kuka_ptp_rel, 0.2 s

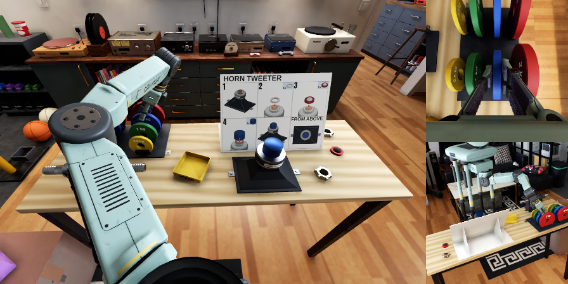R joints -27 104 98 65 105 101 -109, 897 67 918, 14 52 -84, 97 -26 0, 16. Torso joints 619. Base. Camera 234 -24 1352, 69 -21 -70, -30 -96 0

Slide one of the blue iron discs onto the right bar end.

PTP_REL {A1 0.06, A2 1.06, A3 -0.54, A4 -0.41, A5 -0.55, A6 0.76, A7 0.70}
GRIP(0.1)
